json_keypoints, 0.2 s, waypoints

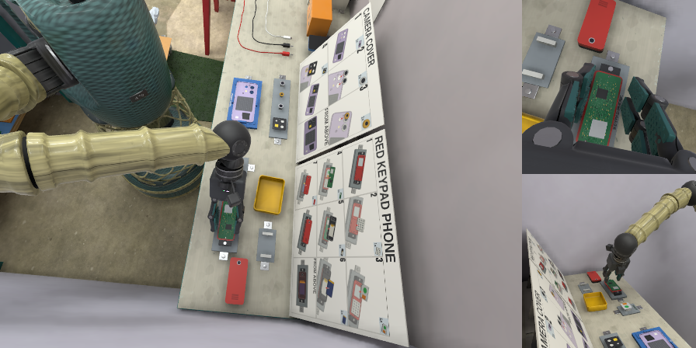R 738 -23 69, 44 -41 -80, -69 -72 -1, 46. Camera 864 -76 738, -24 29 -93, 62 78 8
{"arm": {"points": [685.7, 26.7, 164.4, 761.4, 1.1, 69.0, 715.3, -46.8, 68.4]}}

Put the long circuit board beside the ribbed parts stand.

{"arm": {"points": [686.8, 28.8, 159.1, 761.8, 1.7, 63.5, 715.2, -45.6, 63.4]}}
